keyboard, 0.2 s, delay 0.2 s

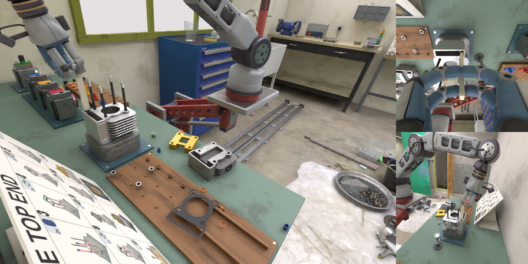R -330 187 549, 19 96 21, -77 1 64, 0, tips 19 -7 129, 18 5 128, -18 9 130, -18 -10 130. Camera 445, 4 53 85, 100 -7 0

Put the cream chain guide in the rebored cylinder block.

> f4 thumb 0 1 -1 index 0 -2 -1 middle 0 -2 -1 ring 0 2 -1
